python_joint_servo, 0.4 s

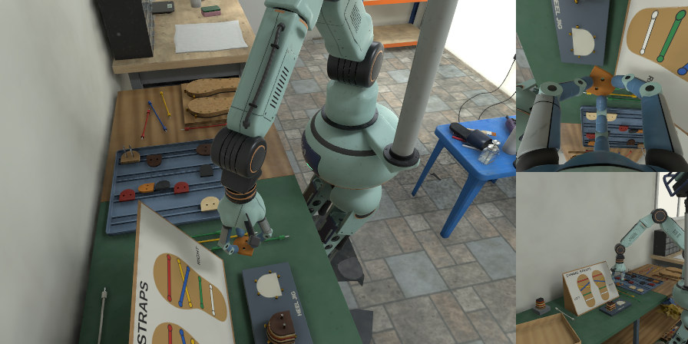R joints -42 34 100 -5 43 73, 379 348 157, 0 1 -100, 89 -46 0, 31, tips 0 -24 146, 22 12 146, -20 11 146. Torso joints 311. Base. Camera 460 800 797, -18 -70 -69, -97 24 0
arm.servo_j([-0.734, 0.586, 1.738, -0.081, 0.746, 1.270])
arm.gripper.move(0.031)
arm.move_thumb(0.000, -0.024, 0.146)
arm.move_index(0.022, 0.012, 0.146)
arm.move_middle(-0.020, 0.011, 0.146)
torso.move(0.311)
base.move(0.000, 0.000, 0.000)

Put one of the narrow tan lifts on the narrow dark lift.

arm.servo_j([-0.890, 0.698, 1.535, -0.082, 0.838, 1.155])
arm.gripper.move(0.017)
arm.move_thumb(0.000, -0.008, 0.139)
arm.move_index(0.000, 0.000, 0.135)
arm.move_middle(0.002, -0.001, 0.134)
